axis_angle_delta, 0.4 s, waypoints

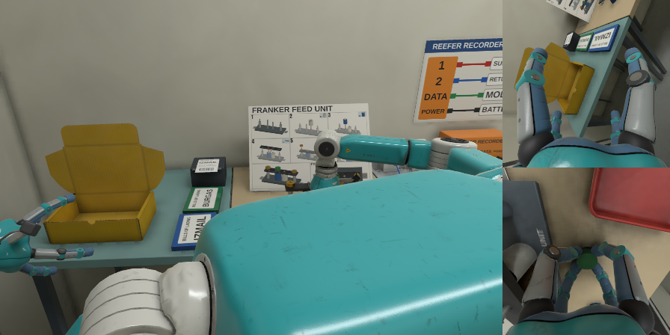R 509 -211 15, 0 0 -100, -48 88 -1, 23, tips 0 -17 122, 19 0 122, 0 19 122, -18 0 122. L 372 426 183, 69 -62 -37, -71 -68 -19, 126, tips 0 73 123, 73 0 123, 0 -73 123, -73 0 123. Base. Camera -232 238 532, 88 -27 -40, -31 -95 -3

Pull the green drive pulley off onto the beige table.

right rotation: -0.31 -0.74 -0.60 0.7; gripper: 1.6; thumb: 0.0 -0.1 0.0; index: 0.1 0.0 0.0; middle: 0.0 0.1 0.0; ring: -0.1 0.0 0.0
left position: 0.1 0.0 0.0; rotation: -0.21 -0.37 -0.91 0.2
base: 0.0 0.0 0.0
